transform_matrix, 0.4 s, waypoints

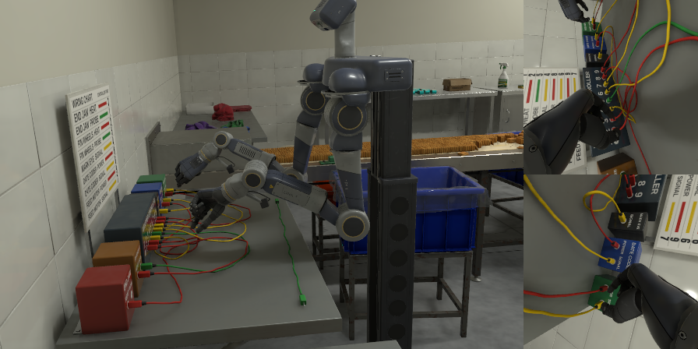R 578 -368 93, 47 -59 -65, 68 72 -16, 11, tips 15 29 124, 15 65 126, 7 43 74, -10 40 66, -22 39 60. L 503 134 93, 64 31 -70, -43 90 0, 11, tips 15 -28 124, 15 -65 125, 7 -43 74, -10 -41 65, -21 -39 60. Base. Camera 406 1492 589, -7 -97 -25, -100 8 -5
right matrix: -0.562 0.680 0.471 0.578 0.367 0.716 -0.595 -0.368 -0.741 -0.161 -0.651 0.093; gripper: 0.011; thumb: 0.015 0.029 0.124; index: 0.015 0.065 0.126; middle: 0.007 0.043 0.074; ring: -0.010 0.040 0.066; little: -0.022 0.039 0.060
left matrix: -0.631 -0.434 0.643 0.503 -0.308 0.901 0.307 0.134 -0.712 -0.004 -0.702 0.093; gripper: 0.011; thumb: 0.015 -0.028 0.124; index: 0.015 -0.065 0.125; middle: 0.007 -0.043 0.074; ring: -0.010 -0.041 0.065; little: -0.021 -0.039 0.060
base: 0.000 0.000 0.000

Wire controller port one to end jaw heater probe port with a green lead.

right matrix: -0.290 0.930 0.227 0.499 0.606 0.362 -0.708 -0.341 -0.741 -0.068 -0.668 0.090; thumb: 0.016 0.029 0.124; middle: 0.006 0.043 0.074; little: -0.021 0.039 0.060
left matrix: -0.460 -0.753 0.470 0.413 -0.532 0.658 0.533 0.249 -0.711 -0.005 -0.703 0.090; gripper: 0.010; index: 0.015 -0.064 0.125; middle: 0.007 -0.043 0.073; ring: -0.010 -0.040 0.066; little: -0.021 -0.039 0.059
